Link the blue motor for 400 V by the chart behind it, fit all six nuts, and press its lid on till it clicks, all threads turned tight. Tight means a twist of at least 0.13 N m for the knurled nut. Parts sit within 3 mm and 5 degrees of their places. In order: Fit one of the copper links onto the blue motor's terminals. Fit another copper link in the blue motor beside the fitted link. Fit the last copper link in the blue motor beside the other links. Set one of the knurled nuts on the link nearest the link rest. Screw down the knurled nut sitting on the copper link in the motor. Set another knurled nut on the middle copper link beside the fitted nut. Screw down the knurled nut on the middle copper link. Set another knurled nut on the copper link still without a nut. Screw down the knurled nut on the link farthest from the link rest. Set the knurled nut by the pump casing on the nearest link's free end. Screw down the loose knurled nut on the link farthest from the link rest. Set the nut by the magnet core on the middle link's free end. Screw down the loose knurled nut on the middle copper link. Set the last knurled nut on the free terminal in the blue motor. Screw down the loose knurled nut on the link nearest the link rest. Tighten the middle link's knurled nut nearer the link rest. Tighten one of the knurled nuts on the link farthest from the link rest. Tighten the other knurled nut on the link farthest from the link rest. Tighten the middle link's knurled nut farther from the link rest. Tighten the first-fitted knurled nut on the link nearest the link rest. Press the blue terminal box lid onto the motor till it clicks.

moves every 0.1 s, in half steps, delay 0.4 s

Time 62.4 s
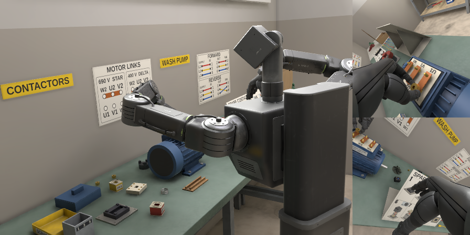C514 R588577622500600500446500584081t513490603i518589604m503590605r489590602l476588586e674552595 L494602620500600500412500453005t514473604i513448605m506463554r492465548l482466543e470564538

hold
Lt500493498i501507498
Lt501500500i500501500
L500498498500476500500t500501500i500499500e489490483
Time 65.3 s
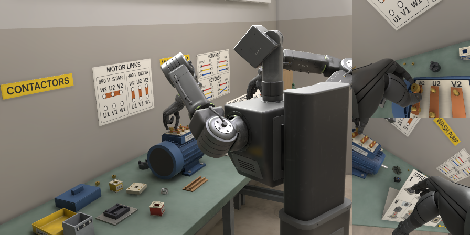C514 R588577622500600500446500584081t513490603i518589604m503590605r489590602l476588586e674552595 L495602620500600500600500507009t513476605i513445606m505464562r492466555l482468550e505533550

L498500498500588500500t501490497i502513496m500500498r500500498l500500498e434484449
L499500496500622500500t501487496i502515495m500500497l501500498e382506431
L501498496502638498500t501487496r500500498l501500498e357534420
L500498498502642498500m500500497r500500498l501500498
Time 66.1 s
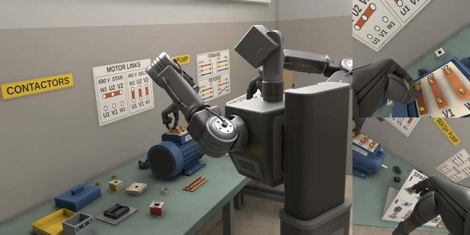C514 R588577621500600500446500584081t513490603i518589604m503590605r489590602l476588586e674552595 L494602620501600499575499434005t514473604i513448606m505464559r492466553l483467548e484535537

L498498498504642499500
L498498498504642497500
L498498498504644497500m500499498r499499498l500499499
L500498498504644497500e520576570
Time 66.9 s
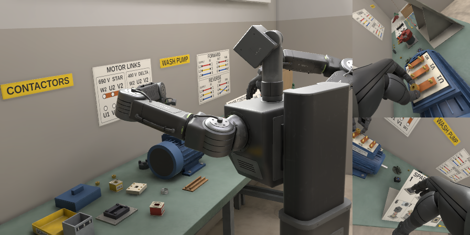C514 R588577621500600500446500584081t513490603i518589604m503590605r489590602l476588586e674552595 L494602620499600499432499427005t514473604i513448606m505463554r492465548l482467544e466562532

hold
hold
hold
Lt499494498i501507498
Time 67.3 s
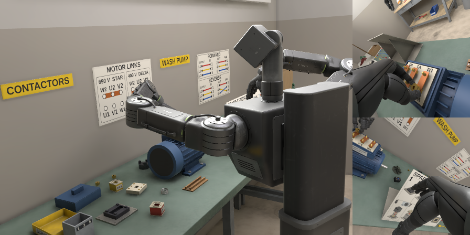C514 R588577622500600500446500584081t513490603i518589604m503590605r489590602l476588586e674552595 L494602620501600500407501462005t514473604i513448605m505462553r491465548l482466544e471566540

L501498496500492502500t499500500i500500501
L499498496500456502500t500501500i500499500e477482465
L499498496500412502500t500501500i500498500
L499500496500378500500t500501500i500498499e462442423
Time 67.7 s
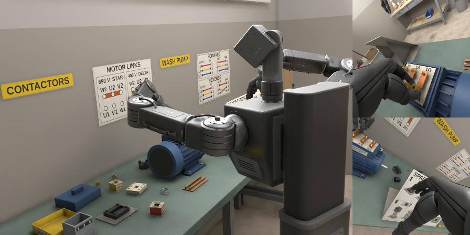C514 R588577621500600500446500584081t513490603i518589604m503590605r489590602l476588586e674552595 L494602620501600500407501464006t514474604i513448606m505462553r491464547l482465543e472566541

L501498496502364498500t500502500i499497500
L501498496504358497500t500503500i499497500
L503498495504358497500i500497500m500500502r500500501l500500501e537382476
L503496495504358497500t499502500m500501504r500501504l501502502
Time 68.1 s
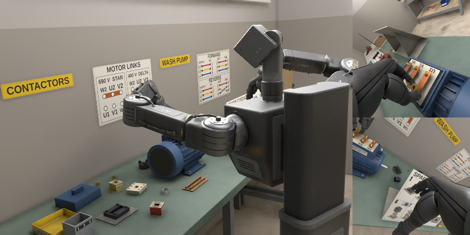C514 R588577622500600500446500584081t513490603i518589604m503590605r489590602l476588586e674552595 L494602620498600499427498431009t514475605i513446606m505463553r491464547l482465543e467561533

L501496496502358500500r500501503l500501504e571408528
L498496498502356502500m500501506r500501505l500501503
L498496498502356502500i500501500r500501504
L498496500503356504500m500500504r500501504l500500501e597472579
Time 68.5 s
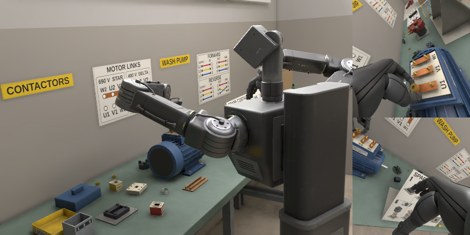C514 R588577621500600500446500584081t513490603i518589604m503590605r489590602l476588586e674552595 L495602620500600498498498400013t514478605i513443606m505463555r492465549l482466544e470544527

L500498498501354504500r500500502l500500501e606484585
L500498498501354504500e614498588
L503498495498362502500m500499501r500500501l501500501e630500586
L504498497498400502500l501500501e608502563
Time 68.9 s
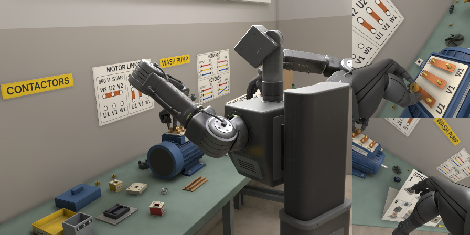C514 R588577621500600500446500584081t513490603i518589604m503590605r489590602l476588586e674552595 L494602620502600499571498429013t513479605i513443606m505464561r492466554l482467547e483535536

L506494497l500500501
Ll500500501
Ll500500502
hold
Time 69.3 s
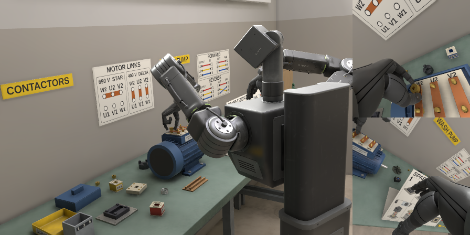C514 R588577622500600500446500584081t513490603i518589604m503590605r489590602l476588586e674552595 L494602620501600500600499502013t513479605i513443606m506463562r492466556l482467548e502533548

hold
Lt499495500i500506500
L500500498
Lt500495500i501507500
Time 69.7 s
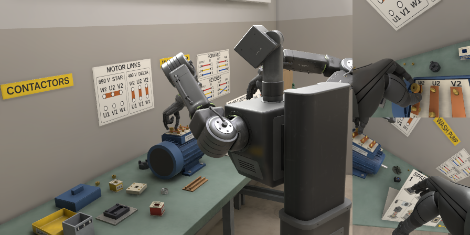C514 R588577621500600500446500584081t513490603i518589604m503590605r489590602l476588586e674552595 L495602620500600500600500507013t513479605i513443606m506463562r492466556l482467550e505533550

L499500496502510500500t500495500i500502499
L499500496502546500500t501498500i501505499e460492474
L499500496500590500500t501493498i501509497m500500499r500500499l500500499
L499500496500622500500t501489496i502515496m500500497r500500497l501500498e382506431
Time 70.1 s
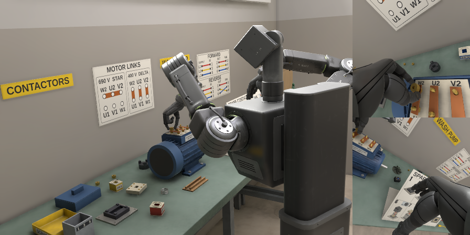C514 R588577622500600500446500584081t513490603i518589604m503590605r489590602l476588586e674552595 L495602620500600500600500506008t512475605i513446606m506463562r492466556l482467550e505533550

L499498496500636500500t501487495i503515495
L500498498502642498500t500487496m500500497l501500498
L500498498502642498500m500500497r500500498l500500498
L502498498502644500500r500500498
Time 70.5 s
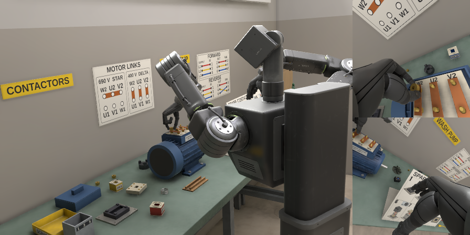C514 R588577621500600500446500584081t513490603i518589604m503590605r489590602l476588586e674552595 L494602620500600499591500459005t514473604i513448606m506463560r492466554l482467549e496532544

L502498498504642499500m500500497r500500498l500500498
L500498498504642499500
L498496498504642497500t502488496i501515495m500500498r500500498l500499498
L498496498504642497500t503488496m500500498r500500498
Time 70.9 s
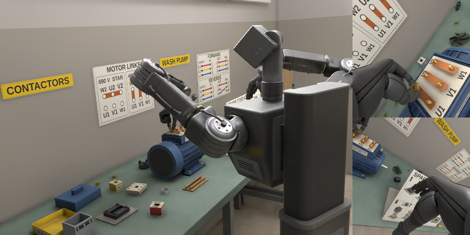C514 R588577621500600500446500584081t513490603i518589604m503590605r489590602l476588586e674552595 L494602620500600498543498410005t512473604i514448606m506463557r492467552l482467547e477538531

L498498498504644497500e492596544
L500498498504644497500m500500498r500499498l500499498
L502498498504638497500e547550586
L502498498504600497500
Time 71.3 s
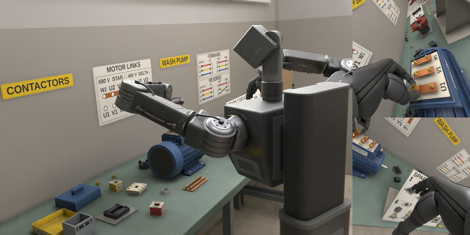C514 R588577621500600500446500584081t513490603i518589604m503590605r489590602l476588586e674552595 L494602620500600498456498410005t513473604i513448606m506463554r492467549l482466545e466554528

L501496496502558498500t498488496m500499499r500499499
L501498496
hold
Lt498491498i502510497r499499500
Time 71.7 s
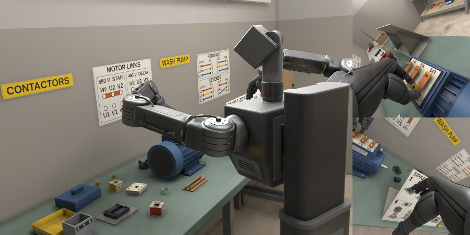C514 R588577622500600500446500584081t513490603i518589604m503590605r489590602l476588586e674552595 L494602620501600500409501458005t515473604i513449606m506463553r492466548l482465543e470564539

hold
Lt500495499i501505499r500499500
Lt501499500i499500500r501501500
L500498498500476502500t501500500i500499500
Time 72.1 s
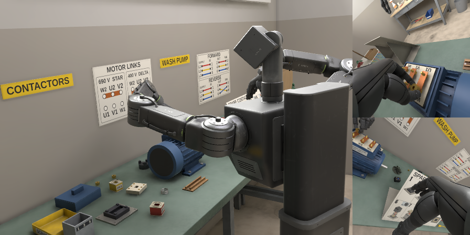C514 R588577621500600500446500584081t513490603i518589604m503590605r489590602l476588586e674552595 L495602620501600500407501464006t514474604i513449606m506462552r492465547l482465543e472565541

L500498498500432502500t500501500i499499500
L499498496500392502500t500502499i500498499e457458426
L499500494502370500500t500503499i500497499
L501498494504362497500t500504499i500495499m500501504r500500502l500500502e491406437
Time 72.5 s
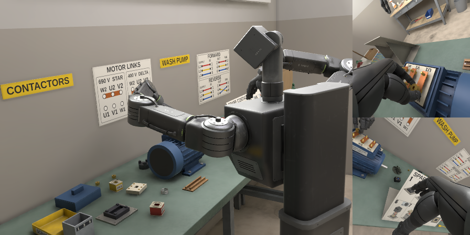C514 R588577621500600500446500584081t513490603i518589604m503590605r489590602l476588586e674552595 L495602620500600500408500462008t514475605i513447606m506462552r492465547l482465543e472564540

L503498495504358497500t499502500i500497500m500500504r499501505l500501503
L503498495504358497500m500501507r499500504l500502505
L501498496504358497500m500501506r500500503e565402517
L500496498504356499500m500502504r500500502l500500502
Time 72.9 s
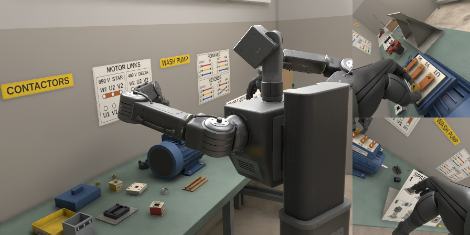C514 R588576621500600500446500584081t513490603i518589604m503590605r489590602l476588586e674552595 L494602620499600499459498409013t514478604i513443605m506462554r492466548l482465544e466555529

L498496498502356502500m499500503l501500501
L498496500502354502500r500500502l501500501
L498496500501354504500
L502496498501354504500m500500501r500500502l500500502
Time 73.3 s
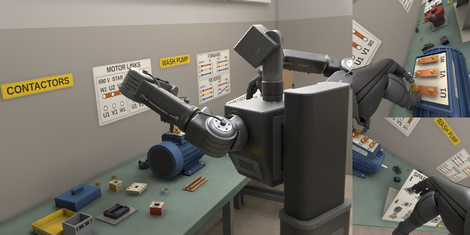C514 R588577621500600500446500584081t513490603i518589604m503590605r489590602l476588586e674552595 L495603620501600499537498407013t513479604i513442605m506464561r492466553l482467548e475538529

L503500495498356502500e618504590
L503500495498380502500e624498575
L505496495500424502500
L506494497
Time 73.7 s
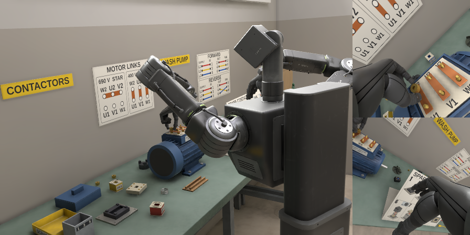C514 R588577621500600500446500584081t513490603i518589604m503590605r489590602l476588586e674552595 L494602620501600500589499454013t513479604i513442605m505463562r492466554l482467549e489534541

L501496496500488500500
hold
hold
Lt500497500i500503500
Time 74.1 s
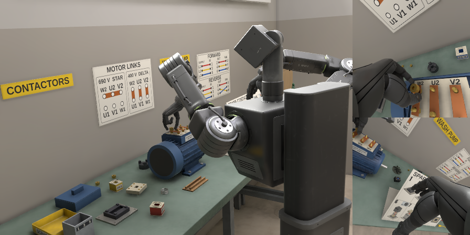C514 R588577622500600500446500584081t513490603i518589604m503590605r489590602l476588586e674552595 L495602620500600500600500505013t513479604i513442605m505464562r492466555l482467550e504533550

Lt500495500i500505500
Li500505500
L499500496500510500500t500496500i500506500
L499500496500546500500t500496500i500501500e462492475
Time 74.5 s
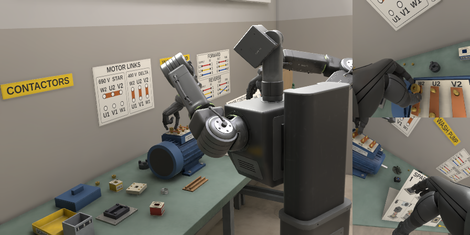C514 R588577622500600500446500584081t513490603i518589604m503590605r489590602l476588586e674552595 L494602620500600500600500506011t513477604i513444605m505464562r492466555l482467550e505533550

L499500496500590500500t500496499i501505499
L499500496500622500500t500492497i501510496m500500498r500500498l500500498e384506430
L499498496502636500500t501488496i502514495m500500497
L500496498502642498500r500500497l501500498
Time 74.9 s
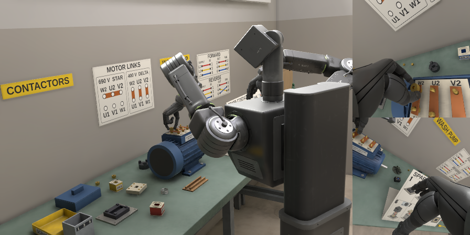C514 R588577622500600500446500584081t513490603i518589604m503590605r489590602l476588586e674552595 L494602620500600500600500499007t513474605i513446606m505464562r492466555l482467550e503533549

L500496498502644498500t500488496m500500497l501499498
L502496498502644500500r500500498
L502496498504642499500m500500497r500500498l500500498
L500496498504642499500r500500498l500500498
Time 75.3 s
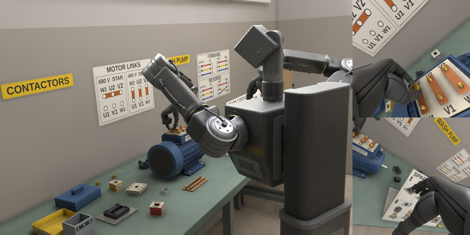C514 R588577621500600500446500584081t513490603i518589604m503590605r489590602l476588586e674552595 L494603620500600499568499427005t514473604i513448605m505463560r492466553l482467548e485534537

L498496498504642497500
L498496498504642497500t501489497m500500497r500500498l500500498
L498496498504644497500e492598542
L500496498504644497500e522572567
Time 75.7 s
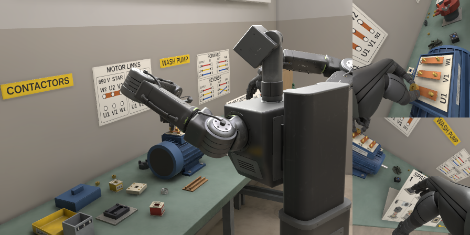C514 R588577621500600500446500584081t513490603i518589604m503590605r489590602l476588586e674552595 L495603620500600498494498400005t513473604i513448605m505463557r492466550l482466546e470545528

L502496498504638497500m500499498r500499499l500499499
L504496497504602497500
hold
Lt498488496r499499499l500499499
